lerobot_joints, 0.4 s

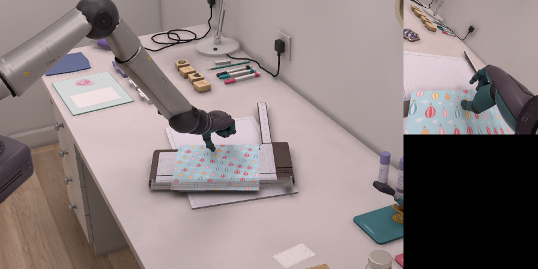R joints 38 67 -6 81 -51 -34 38, 616 -363 48, 34 -4 -94, 91 -26 33, 29, tips 16 16 125, 15 77 125, 6 43 74, -10 40 66, -22 39 60. Torso joints 687. Camera -912 -965 995, 80 34 -49, 37 -93 -4
{"j1.pos": 38.1, "j2.pos": 67.1, "j3.pos": -5.5, "j4.pos": 80.8, "j5.pos": -50.7, "j6.pos": -33.9, "j7.pos": 37.6, "grip.pos": 30, "thumb_x.pos": 15.9, "thumb_y.pos": 16.0, "thumb_z.pos": 124.5, "index_x.pos": 15.1, "index_y.pos": 77.1, "index_z.pos": 125.1, "middle_x.pos": 6.0, "middle_y.pos": 43.5, "middle_z.pos": 73.9, "ring_x.pos": -9.7, "ring_y.pos": 40.0, "ring_z.pos": 66.1, "little_x.pos": -21.5, "little_y.pos": 39.2, "little_z.pos": 59.5, "t1.pos": 687.4}

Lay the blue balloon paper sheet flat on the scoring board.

{"j1.pos": 39.1, "j2.pos": 63.8, "j3.pos": -5.9, "j4.pos": 85.0, "j5.pos": -50.4, "j6.pos": -35.6, "j7.pos": 37.0, "grip.pos": 33, "thumb_x.pos": 16.0, "thumb_y.pos": 13.4, "thumb_z.pos": 124.8, "index_x.pos": 15.0, "index_y.pos": 77.2, "index_z.pos": 125.1, "middle_x.pos": 6.0, "middle_y.pos": 43.5, "middle_z.pos": 74.0, "ring_x.pos": -9.8, "ring_y.pos": 40.0, "ring_z.pos": 65.3, "little_x.pos": -21.4, "little_y.pos": 39.2, "little_z.pos": 59.6, "t1.pos": 687.2}
